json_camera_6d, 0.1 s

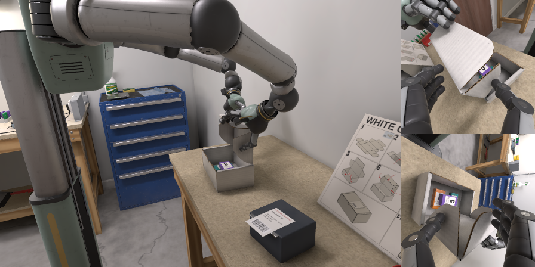R 121 0 932, -46 41 79, -41 -88 23, 91, tips 0 -55 145, 23 54 147, 0 54 147, -23 54 147. L 136 -32 1088, -4 83 -56, -78 33 54, 91, tips 0 55 145, 23 -54 147, 0 -54 146, -23 -54 146. Base. Camera 1367, -7 -94 -33
{"right": {"position": [0.121, 0.000, 0.932], "rotation": [-0.790, 0.217, -0.573, -0.408, -0.884, 0.227], "gripper": 0.091, "thumb": [0.000, -0.055, 0.145], "index": [0.023, 0.054, 0.147], "middle": [0.000, 0.054, 0.147], "ring": [-0.023, 0.054, 0.147]}, "left": {"position": [0.136, -0.032, 1.088], "rotation": [-0.627, -0.457, -0.631, -0.778, 0.327, 0.536], "gripper": 0.091, "thumb": [0.000, 0.055, 0.145], "index": [0.023, -0.054, 0.147], "middle": [0.000, -0.054, 0.146], "ring": [-0.023, -0.054, 0.146]}, "base": [0.000, 0.000, 0.000]}

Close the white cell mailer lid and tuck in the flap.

{"right": {"position": [0.115, 0.006, 0.932], "rotation": [-0.778, 0.243, -0.579, -0.426, -0.881, 0.203], "gripper": 0.089, "thumb": [0.000, -0.053, 0.146], "index": [0.023, 0.054, 0.147], "middle": [0.000, 0.054, 0.147], "ring": [-0.023, 0.054, 0.147]}, "left": {"position": [0.129, -0.024, 1.082], "rotation": [-0.686, -0.355, -0.635, -0.727, 0.285, 0.625], "gripper": 0.090, "thumb": [0.000, 0.055, 0.146], "index": [0.023, -0.054, 0.147], "middle": [0.000, -0.054, 0.146], "ring": [-0.023, -0.054, 0.146]}, "base": [0.000, 0.000, 0.000]}
